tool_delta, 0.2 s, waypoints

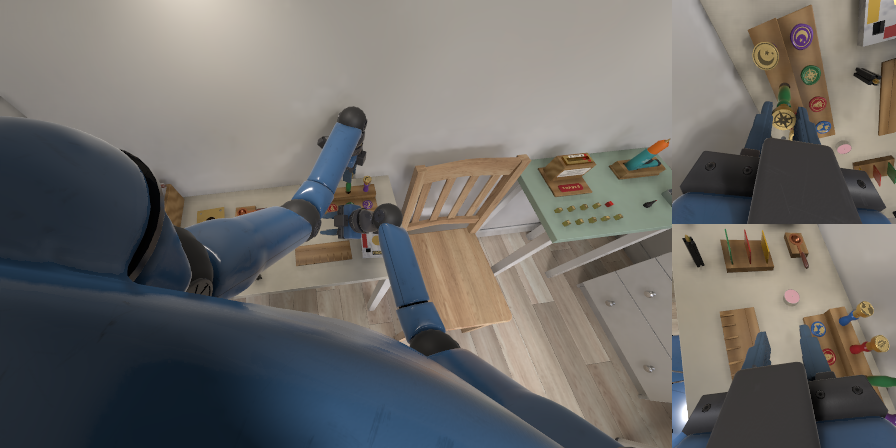R -31 739 390, -72 64 26, 1 -36 93, 39. L 46 730 578, 1 100 0, -38 0 -93, 29. Base. Camera 1644, 0 88 47, 100 0 0

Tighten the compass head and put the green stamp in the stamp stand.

R500500500 L500500506500500500496 B500500500
